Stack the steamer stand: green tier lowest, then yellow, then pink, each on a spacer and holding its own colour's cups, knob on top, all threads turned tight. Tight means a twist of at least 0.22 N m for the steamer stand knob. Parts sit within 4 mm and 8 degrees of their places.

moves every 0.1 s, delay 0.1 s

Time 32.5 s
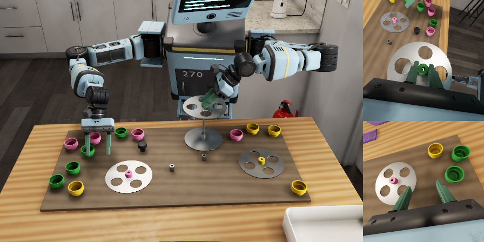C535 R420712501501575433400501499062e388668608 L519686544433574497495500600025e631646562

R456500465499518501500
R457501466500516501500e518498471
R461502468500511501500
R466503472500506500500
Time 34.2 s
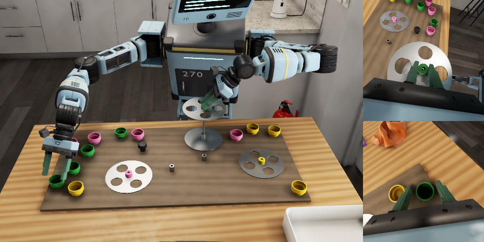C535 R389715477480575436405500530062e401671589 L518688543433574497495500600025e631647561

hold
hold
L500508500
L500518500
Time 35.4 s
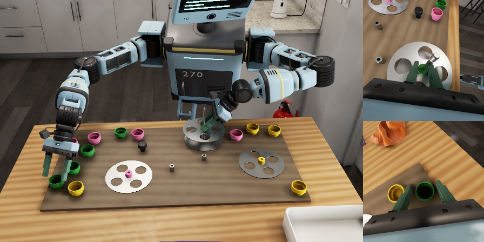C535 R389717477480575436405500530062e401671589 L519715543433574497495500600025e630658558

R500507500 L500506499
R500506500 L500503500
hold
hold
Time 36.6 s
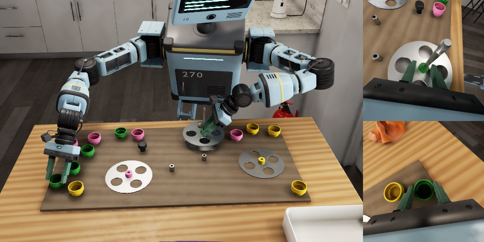C535 R389719477481574436404500528048e400673590 L520718543433574496494500600037e631660559

R536477523500484500500 L542492482500485500503e533496526
R544483528500482500500 L544499473500483500500e531499526
R548489529500482499500e484493524 L543505467501482500500e524504524
R549494530501481499500 L543508464501482500500e521506521
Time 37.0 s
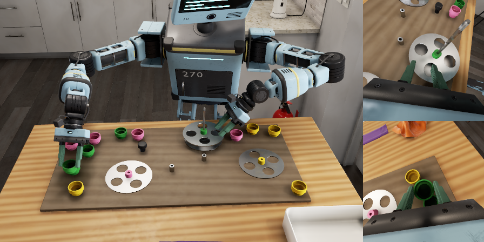C535 R403709486495574433400500507048e393669599 L537714536435574482474500597040e644659569

R549495530501481499500 L543506463500482499500
R550499531501481500500 L543504463500482499500
R550499532500481500500 L542500464500482500500
R549497532500481499500 L539498467499483500500
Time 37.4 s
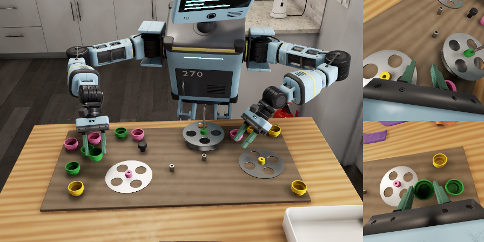C535 R424707499513574434402500480048e388667607 L556717520443575466449500586040e653662577

R550497531500481499500 L534499471500486500500
R550497531501481499500 L525500478500491500500
R550498531501481499500 L516502486
R549496531500481500500e502497496 L508501493
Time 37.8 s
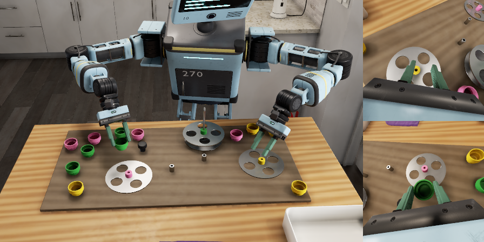C535 R446706513531574440411500454048e387668610 L571717508450574455433499574040e656663582

R549495531500481500500e502496494 Le499496501
R549495532500481499500e504498492
R549495531500482499500e506498489
R549496530501482500500
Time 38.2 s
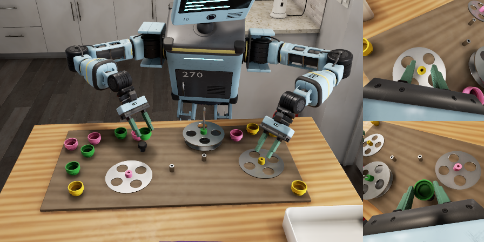C535 R467704526546574451428499431048e388667608 L573717506451574455432500574040e656662582

R550498529501481500500
R551500526500481499500
R551502522500482499500e518500472
R548506515500484500500
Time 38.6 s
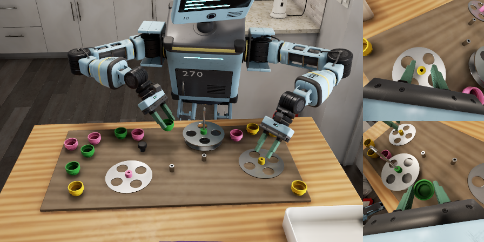C535 R489703539558574466450500414048e393667599 L573717506451574455432500574040e656662582

R542509508500486500500
R532510503500489500500
R520508499500493500500
R509504499
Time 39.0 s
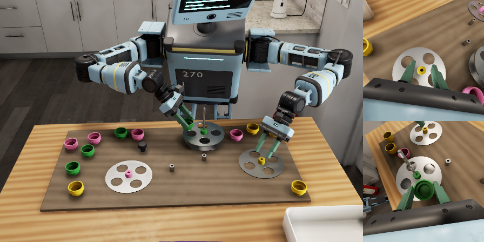C535 R507707543563574479469500405048e402668587 L573717506451574455432500574040e656662582

R502502500500499499500
hold
R499500500500500500500
R500500499500500502500
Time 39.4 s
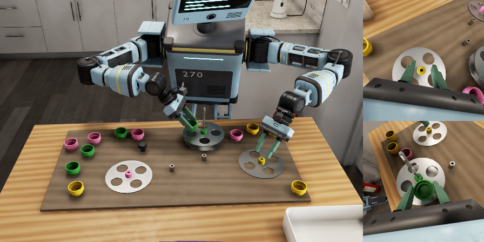C535 R510708543565574481472500404048e404670586 L573717506451574455432500574040e656662582

R501504499502500507500
R502508498503500512500
R502510498503500510500
R501509499
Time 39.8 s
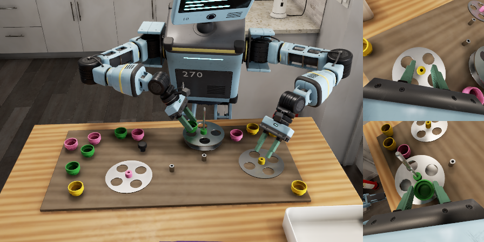C535 R510710542557580483472500404048e408667582 L573717506451574455432500574040e656662582

R500508500500500501500
R500508501
R500508501499500495500e493506506
R499507500497500490500
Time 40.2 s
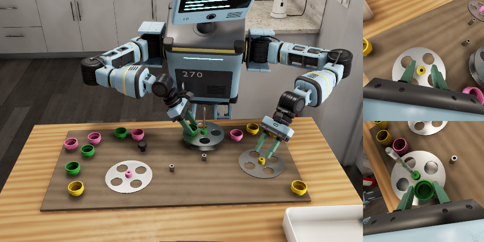C535 R510713542554583484472500404048e410668581 L573717506451574455432500574040e656662582

R498506500497500490500
R498504501498500493510
hold
hold
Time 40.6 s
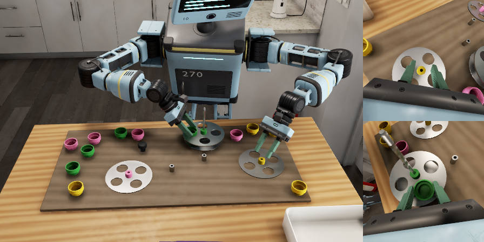C535 R510716542564575481472500404048e405673585 L573717506451574455432500574040e656662582

hold
hold
hold
hold
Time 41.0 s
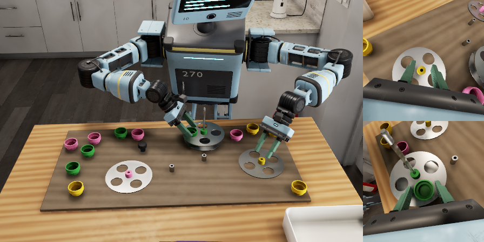C535 R510716542564574481472500404058e405673585 L573717506451574455432500574040e656662582

R500494500
R498487500
R491484500
R481486501
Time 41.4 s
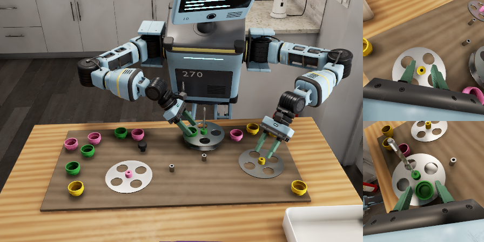C535 R509712542564574481472500404058e404672586 L573717506451574455432500574040e656662582

R467491503500498500500
R456497504500496500504
R450502504501495499500
R449504504501495499500
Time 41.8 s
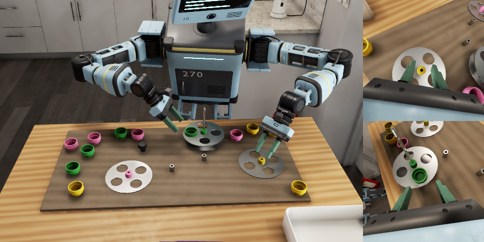C535 R493709544565574483476499403062e396671595 L573717506451574455432500574040e656662582

R449504504500495500500e480501534
R449505504500495500500e484499531
R449505505500495500500e486501531
R449505505500495500500e489500528
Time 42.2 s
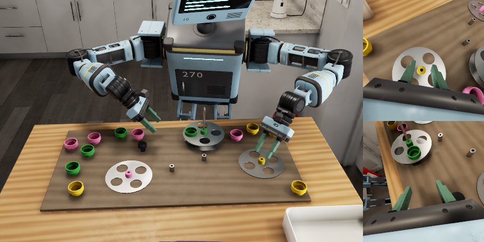C535 R471711545566574488483500402062e387672610 L573717506451574455432500574040e656662582

R449505505500496500500
R450506505
R454506504500499500500
R460505504
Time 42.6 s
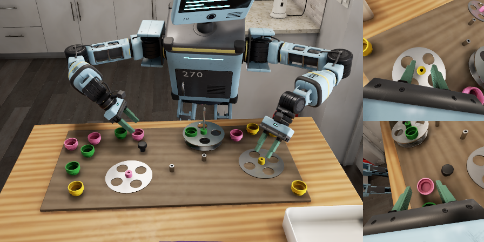C535 R449714548567574491487500401062e382672623 L573717506451574455432500574040e656662582

R470504503
R481503502
R491502501
hold
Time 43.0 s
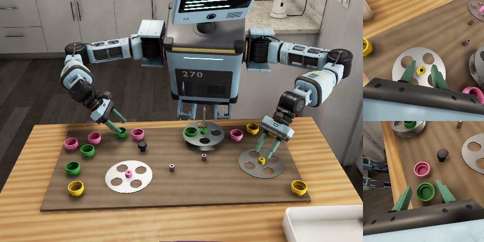C535 R437715549567574491487500401062e381672628 L573717506451574455432500574040e656662582

hold
hold
R500504499
R500509499
R501512499
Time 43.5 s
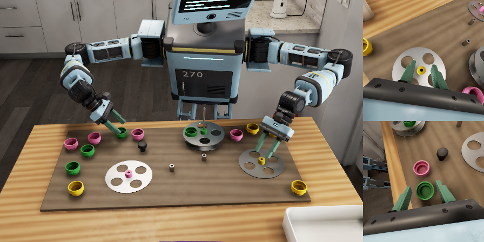C535 R437717549567574491487500401062e381673628 L573717506451574455432500574040e656662582

R501511500
R500508500
R500505500
R500503500
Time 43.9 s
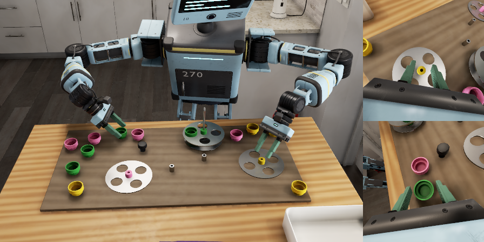C535 R437721549567574491487500401062e381674628 L573717506451574455432500574040e656662582

hold
hold
R500500500500500500483
hold
hold
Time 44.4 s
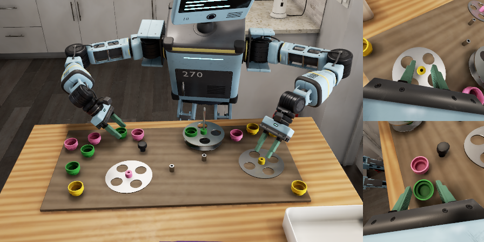C535 R437721549567574491487500401055e381674628 L573717506451574455432500574040e656662582

hold
R500498500
R502489500
R506479500500502500500
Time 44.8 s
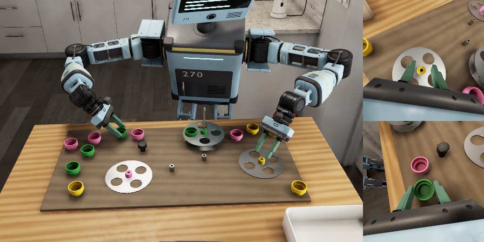C535 R437720549567574491487500401049e381674628 L573717506451574455432500574040e656662582

R516471500500506500500
R527468500500509500500
R538474500500510500500e500491497
R545481500500511500500
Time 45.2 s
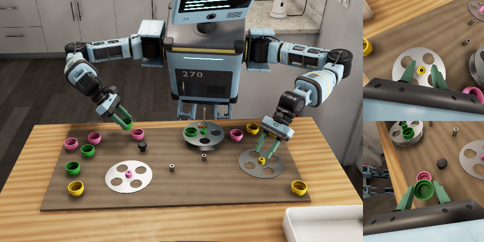C535 R446708549565574485478500403049e381671629 L573717506451574455432500574040e656662582

R549488500500511500500
R550494501500511500500
R550497501500512500500
R550498502500512500500
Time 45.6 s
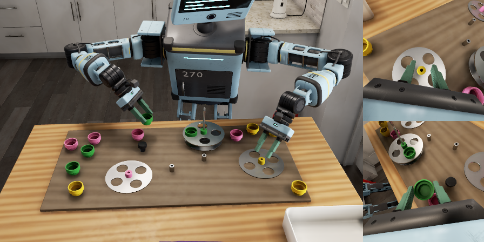C535 R467704549562574474462500407049e382670622 L573717506451574455432500574040e656662582

R550499503500512500500e515494464
R550500504500512500500
R549502506500511500500
R548505508500511500500
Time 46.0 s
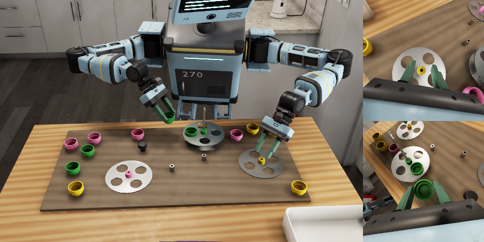C535 R490703551557574464447499415049e388668607 L573717506451574455432500574040e656662582

R548506510500511500500
R547507511500509500500e540502453
R544507508500505500500e540502459
R538506505e538504467
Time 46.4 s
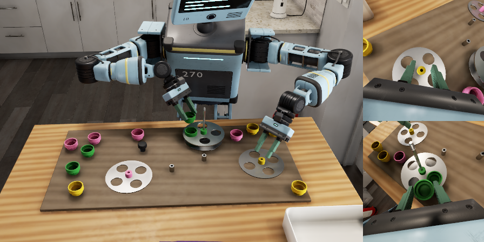C535 R510706555551574457436499423049e403669587 L573717506451574455432500574040e656662582

R528504501e527504478
R518502498e518502487
R509501498
hold
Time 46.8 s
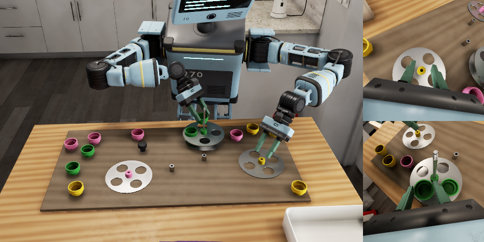C535 R521708555551574457436500423049e416670576 L573717506451574455432500574040e656662582

hold
hold
hold
R501504499504500505500
R502508499508500509500
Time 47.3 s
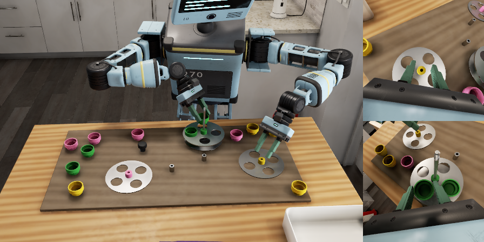C535 R522708555551575457436500423049e416670576 L573717506451574455432500574040e656662582

R502509499507500508500
R501509499503501504500
R500508500
R500508500
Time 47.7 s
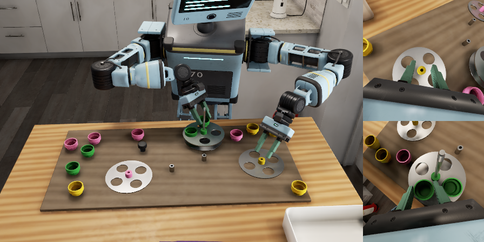C535 R522712555543583463435500424049e422668572 L573717506451574455432500574040e656662582

R499508500497500496500
R499508501493500492500
R498506502493500492500
R499503501496499495510
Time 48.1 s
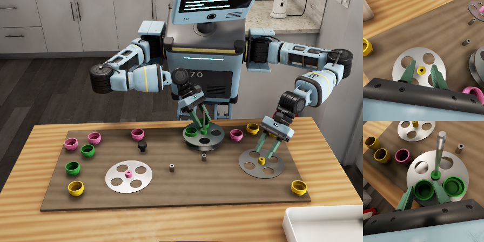C535 R522716555549577458435500424049e419673574 L573717506451574455432500574040e656662582

R500501500498500498509
R500501500500500499500
hold
R499499500500500500500
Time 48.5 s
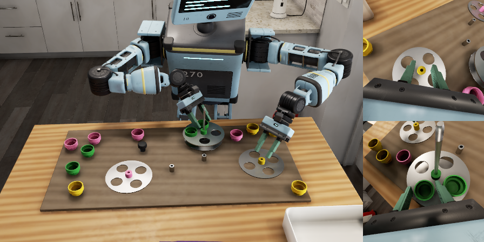C535 R522716555551574457436500424058e417676576 L573717506451574455432500574040e656662582

R500493500e499492499
R498486499e498486500
R490484497
R479486494500502500460
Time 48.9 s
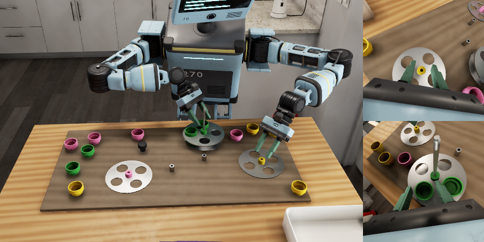C535 R521712555551574457435500424058e416673576 L573717506451574455432500574040e656662582

R465491489500506500460
R454495486500509500466e464495531
R448500485500511500500e464496536
R447503485500512500500e467499538
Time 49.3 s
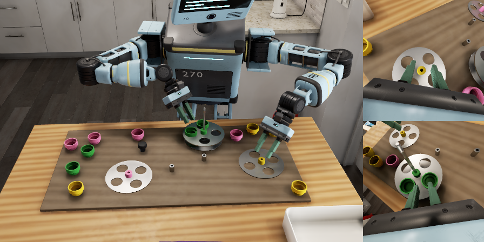C535 R504709550547574452428500430017e404670585 L573717506451574455432500574040e656662582

R448504484500511500500e470501539
R447505484500511500500e473501540
R447506484500512500500e479501537
R448505484501512501500e482501534
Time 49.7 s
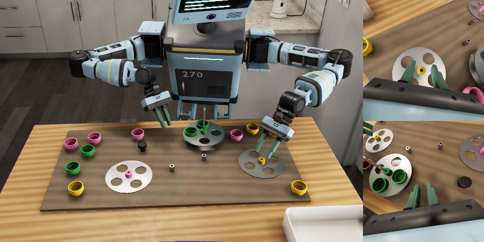C535 R481711543538574444417500444017e391670603 L573717506451574455432500574040e656662582

R448504484500511500500e486500533
R447504484500511500500e487498532
R447504484500512500500
R448503483500512501500
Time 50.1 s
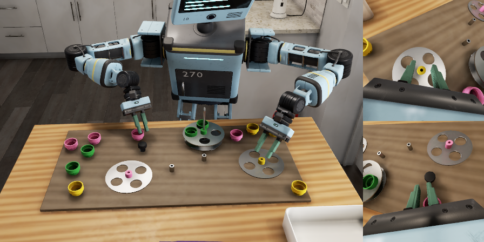C535 R458712536528574439409500459017e384670617 L573717506451574455432500574040e656662582

R448503482500511501500
R448502482500511500500
R448502482500509500500
R450502482500506500500
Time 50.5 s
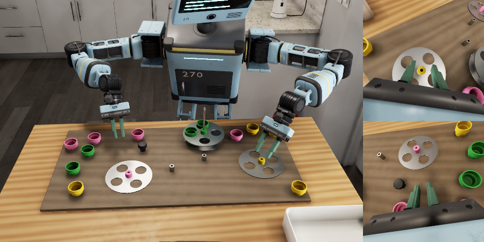C535 R435713529517574435403500474017e381670626 L573717506451574455432500574040e656662582

R455501483
R460502485
R471503488e500496499
R482503492e500496499
